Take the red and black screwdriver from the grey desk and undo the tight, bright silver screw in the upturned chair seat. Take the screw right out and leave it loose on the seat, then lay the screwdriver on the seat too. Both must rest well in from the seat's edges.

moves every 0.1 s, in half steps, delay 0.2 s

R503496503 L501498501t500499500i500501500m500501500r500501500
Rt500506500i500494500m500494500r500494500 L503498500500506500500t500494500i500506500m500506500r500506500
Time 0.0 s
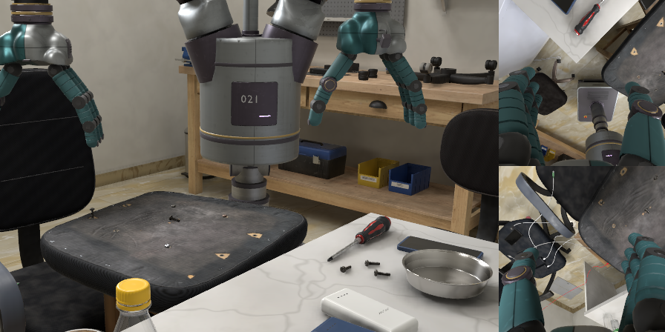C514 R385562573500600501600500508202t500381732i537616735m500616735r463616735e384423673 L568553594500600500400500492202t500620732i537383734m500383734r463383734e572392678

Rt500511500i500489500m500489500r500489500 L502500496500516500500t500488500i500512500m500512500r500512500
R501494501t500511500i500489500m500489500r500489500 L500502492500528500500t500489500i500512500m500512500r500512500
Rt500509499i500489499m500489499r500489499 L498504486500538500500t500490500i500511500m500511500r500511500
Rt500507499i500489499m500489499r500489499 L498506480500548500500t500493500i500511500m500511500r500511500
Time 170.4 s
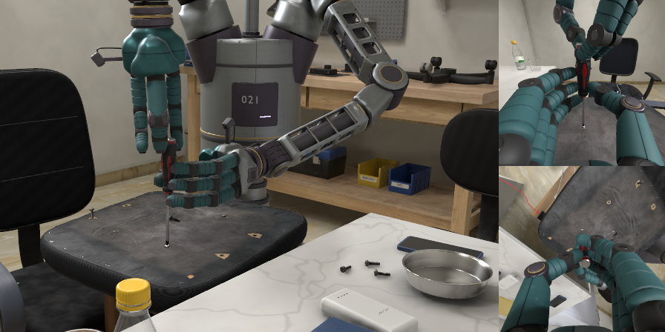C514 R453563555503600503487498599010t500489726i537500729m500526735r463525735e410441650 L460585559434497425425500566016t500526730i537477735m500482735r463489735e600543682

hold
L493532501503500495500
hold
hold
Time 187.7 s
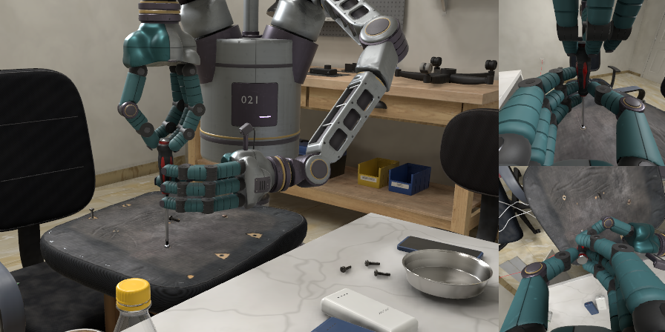C514 R454561559500600500586500551017t500478730i537499729m500523735r463513734e415427653 L459586557412498452452500588017t500527730i537477734m500482735r463490734e592516662

R497514500500480500500m500482493r500485494 L501528510500488497500
hold
R501512501501494501500
R500512503
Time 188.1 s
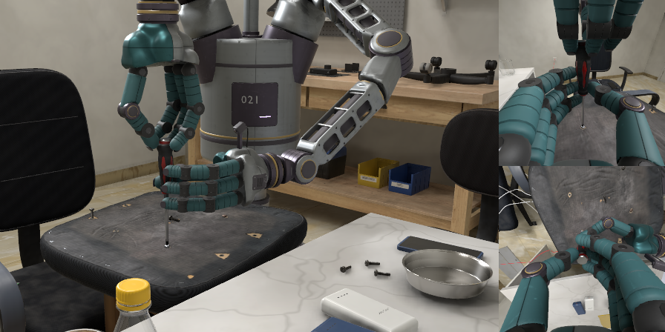C514 R453561559501600500580499560016t500478730i537499729m500523734r463513734e414429653 L459586557418498443443500582016t500526730i537477735m500481735r463490734e597523667

R500514503501492501500 L502526509502498496500
R499516501501484501500 L501528510502490496500
R497520500501474501500 L501530510502484496500
R496522501501468501500t500523490i500499500m500484495 L501532513502480496500
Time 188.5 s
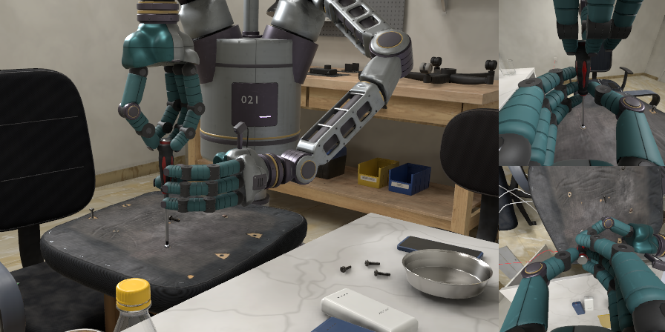C514 R453561559501600500578499563016t500478730i537499729m500523734r463513734e414429653 L459586557419498441441500581016t500526730i537477735m500481735r463490734e598525669

R496522501500468503500 L499532511501480499500e502572547
R496522501500478503500 L501532510501488499500e494544527
R497522503 Le492518509
R497522503
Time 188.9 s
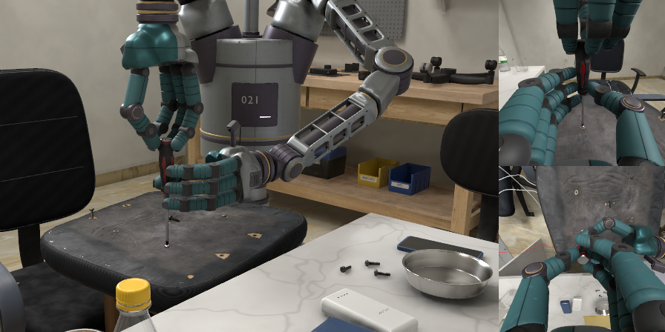C514 R453561559500600500567500574018t500480729i537498729m500526735r463511734e413430653 L459586558427498432432500573016t500525729i537477735m500481735r463489735e600537677

hold
hold
R496530504503494503500 L503530506e495502497
R496538504503492503500 L503532506e493496493
